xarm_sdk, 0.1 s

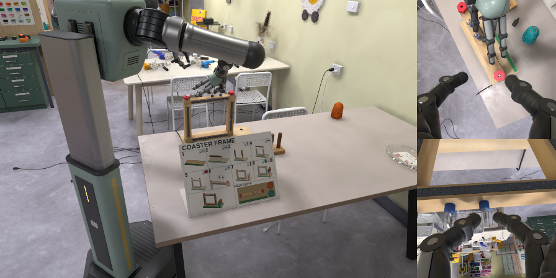R 571 -168 1057, 31 49 -82, -81 58 4, 15, tips 0 -17 145, 23 99 132, 0 16 147, -23 102 129. L 469 -65 1222, 34 -38 -86, -93 -29 -23, 48, tips 0 33 145, 23 -103 129, 0 -32 147, -23 -103 129. Base. Camera -698 -935 1594, 74 46 -49, 53 -85 1
right.set_servo_cartesian([571.1, -168.5, 1056.6, 177.0, 34.9, -127.5])
right.set_gripper_position(101)
right.move_thumb(0.0, -16.6, 144.7)
right.move_index(23.0, 99.2, 132.3)
right.move_middle(0.0, 16.2, 146.7)
right.move_ring(-23.0, 102.0, 129.4)
left.set_servo_cartesian([469.3, -65.2, 1221.7, -164.8, -27.1, -79.6])
left.set_gripper_position(322)
left.move_thumb(0.0, 33.5, 145.0)
left.move_index(23.0, -102.5, 129.0)
left.move_middle(0.0, -32.0, 146.8)
left.move_ring(-23.0, -102.8, 128.9)
base.move(0.0, 0.0, 0.0)

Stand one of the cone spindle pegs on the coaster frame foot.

right.set_servo_cartesian([565.3, -179.0, 1078.2, 177.0, 35.0, -127.6])
right.set_gripper_position(93)
right.move_thumb(0.0, -17.4, 145.0)
right.move_index(23.0, 102.4, 129.0)
right.move_middle(0.0, 15.5, 146.7)
right.move_ring(-23.0, 102.1, 129.4)
left.set_servo_cartesian([469.1, -65.5, 1221.8, -164.7, -27.1, -79.6])
left.move_thumb(0.0, 34.1, 145.3)
left.move_index(23.0, -102.1, 129.7)
left.move_middle(0.0, -31.9, 146.9)
left.move_ring(-23.0, -103.0, 129.4)
base.move(-0.1, 0.0, 0.0)
